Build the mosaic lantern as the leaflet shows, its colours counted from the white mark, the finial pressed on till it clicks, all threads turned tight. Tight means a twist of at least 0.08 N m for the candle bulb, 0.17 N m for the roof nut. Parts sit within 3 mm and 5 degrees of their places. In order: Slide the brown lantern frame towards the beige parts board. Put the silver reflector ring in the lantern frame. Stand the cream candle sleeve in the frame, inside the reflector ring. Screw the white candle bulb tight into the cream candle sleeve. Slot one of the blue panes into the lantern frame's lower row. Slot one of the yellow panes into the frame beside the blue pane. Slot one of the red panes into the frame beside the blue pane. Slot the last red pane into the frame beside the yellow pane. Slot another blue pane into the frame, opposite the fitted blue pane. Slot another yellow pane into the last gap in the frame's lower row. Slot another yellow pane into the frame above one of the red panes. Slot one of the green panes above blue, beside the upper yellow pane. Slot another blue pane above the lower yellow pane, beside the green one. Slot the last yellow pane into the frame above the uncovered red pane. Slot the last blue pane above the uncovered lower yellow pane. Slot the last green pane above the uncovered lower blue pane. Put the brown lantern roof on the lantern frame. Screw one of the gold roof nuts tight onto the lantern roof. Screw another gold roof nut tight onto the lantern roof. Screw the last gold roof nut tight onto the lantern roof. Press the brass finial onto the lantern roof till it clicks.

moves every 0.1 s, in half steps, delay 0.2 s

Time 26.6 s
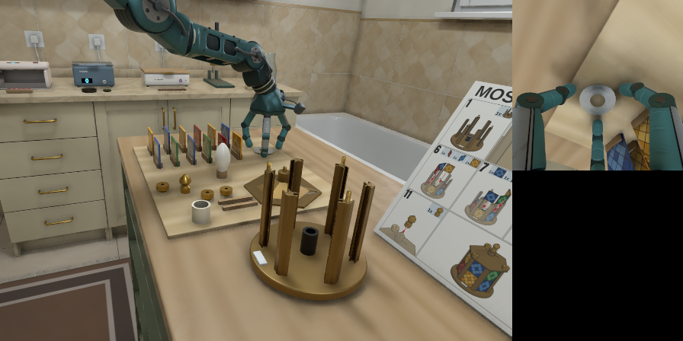C522 R510570474500600500413500451075t500454652i540523653m460523653e449492423

hold
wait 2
R503504503
hold
hold
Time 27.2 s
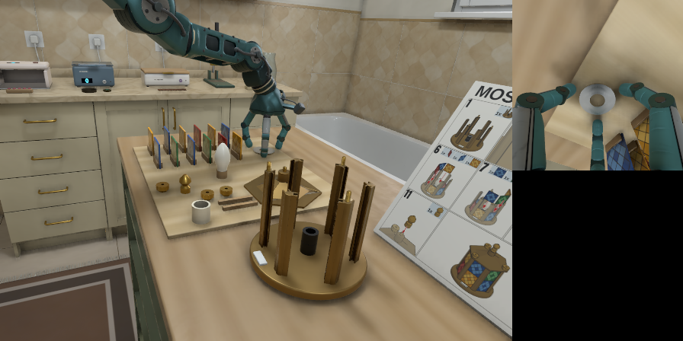C522 R510570474500600500413500451075t500454652i540523653m460523653e449492424

R501506502
hold
Rt500503500i497498500m503498500
Rt500508500i493496500m507496500
Rt500512500i489494500m511494500
Rt500512500i489494500m511494500
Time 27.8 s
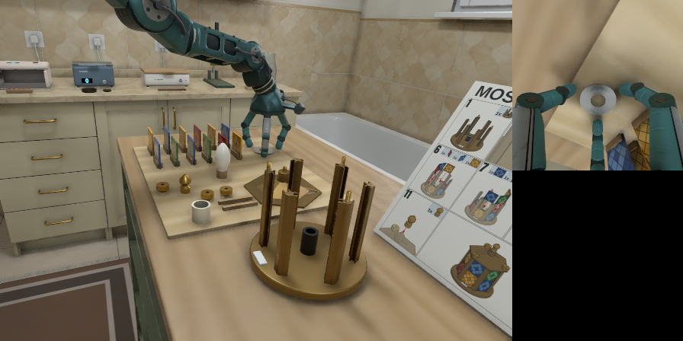C522 R510570475500600500413500451074t500455652i539523653m461523653e449491424

Rt500512500i489494500m511494500
Rt500504499i495497498m505497498
R503504501t500505498i493496497m507496497
R500500500t500506498i491495497m509495497
